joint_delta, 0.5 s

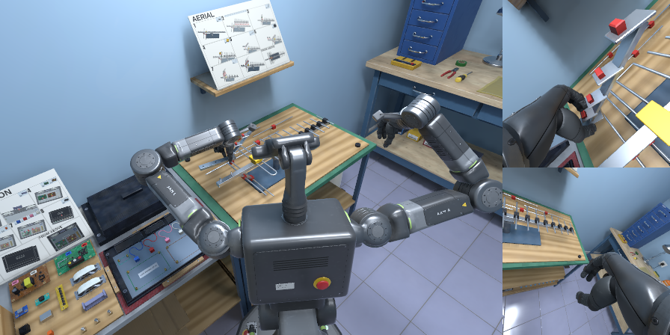R joints 152 81 -83 120 96 -105 44, 356 -365 1125, 10 -1 -99, 99 -10 10, 28, tips 15 25 124, 24 68 125, 7 68 125, -10 40 66, -21 39 60. L joints 126 44 -100 110 73 -89 87, 541 197 962, 0 0 -100, -92 -39 0, 21, tips 15 -26 125, 24 -61 126, 6 -62 125, -10 -43 56, -22 -42 51. Torso joints 170. Base. Camera -435 109 1739, 75 -1 -66, -6 -100 -6

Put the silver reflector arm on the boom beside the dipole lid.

R500500500500500500500499t500500499i500500500m500500500r500500500l500500501 L559383503515605375726485t502477493i498511497m499508497r500501500l501501501 B500500500
